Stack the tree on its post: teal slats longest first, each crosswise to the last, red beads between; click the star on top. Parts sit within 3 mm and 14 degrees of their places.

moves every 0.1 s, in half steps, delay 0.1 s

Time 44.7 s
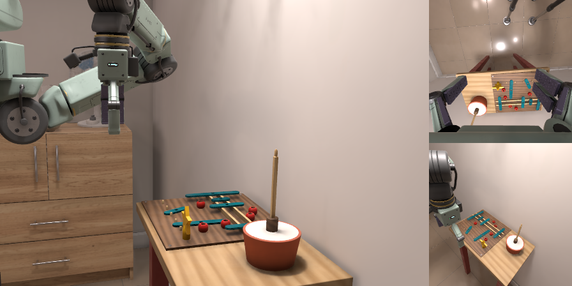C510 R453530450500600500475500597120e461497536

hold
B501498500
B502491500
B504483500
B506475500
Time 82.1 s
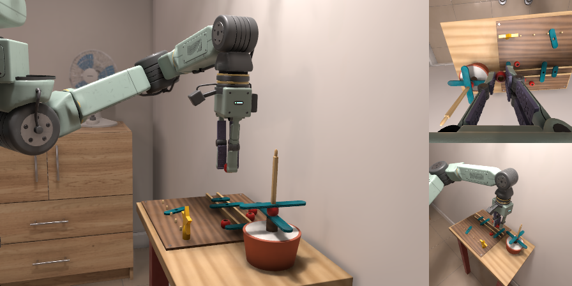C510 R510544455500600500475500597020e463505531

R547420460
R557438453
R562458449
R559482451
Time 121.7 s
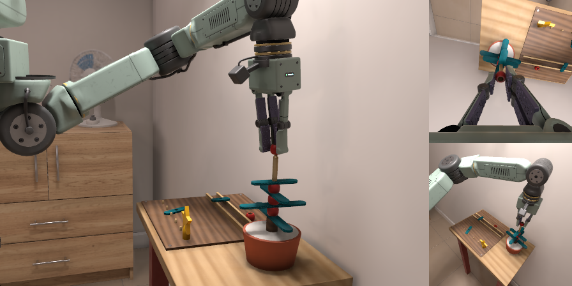C510 R529533436509599505451501587019e474492506

R500520500
R500524500
R501534502
R501540502e500508507
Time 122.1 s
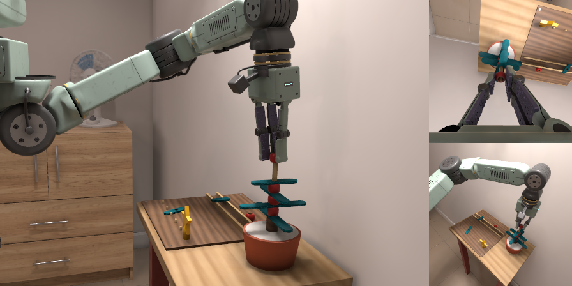C510 R529537436509599505451500587019e474494507

R500536500e500508507
R500526500500500500514
R500514500
hold
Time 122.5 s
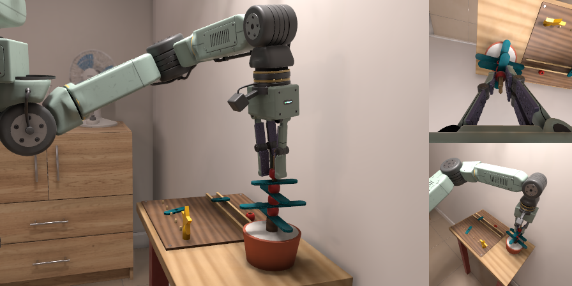C510 R529544437509599505451500587020e475496509

hold
hold
hold
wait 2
R500478500
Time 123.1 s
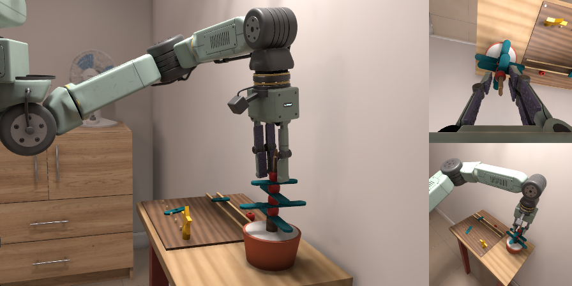C510 R529545437509599505451500587034e475496509

R500454500
R497430500500498500500
R495424504498494501500
R486438515498494501500
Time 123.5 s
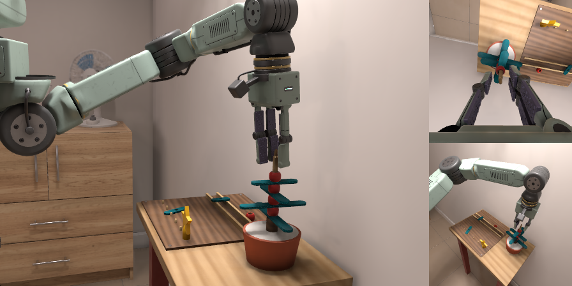C510 R529534437509599505450501586034e473491506

R475468531500496503500
R459504548500496503500e483524555
R448532564500494503489e479544578
R443550570498492504500e464540586
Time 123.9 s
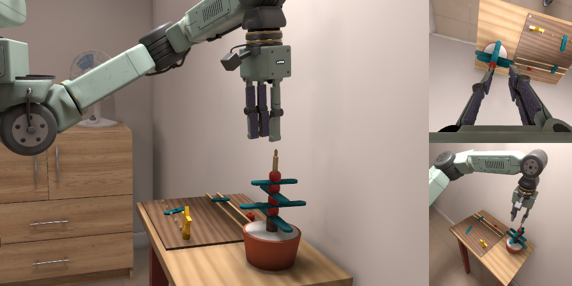C510 R522529444508600504447501584034e468494517

R440556570498492504500
R440558570498494504500
R439560573498494504500
R439560573498492504500
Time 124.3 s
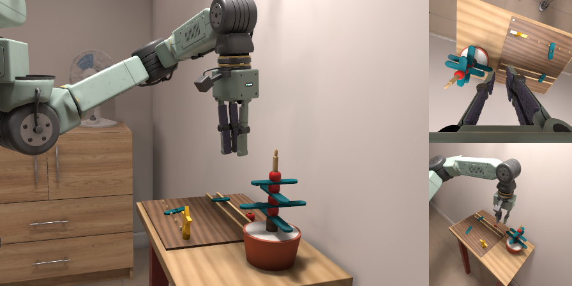C510 R509541459506600503442501582023e457501534

R438560571498492504500
R438558571498492504500
R440556570498494504500
R441556569498494504500
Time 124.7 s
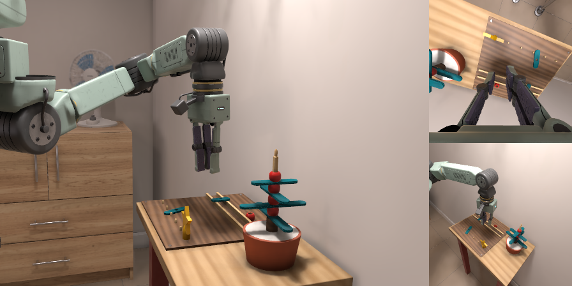C510 R496554475504600501438502578023e441511549

R441558569498492504500
R443556565498492504500
R445552561500494503500
R459544548500496503500
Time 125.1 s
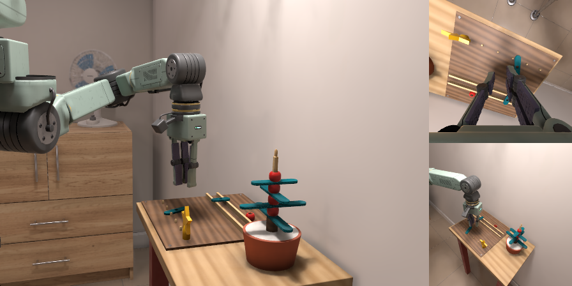C510 R485565487502600499434502575023e427518557

R472538533500496503500
R485534516
R496526505
R500516500
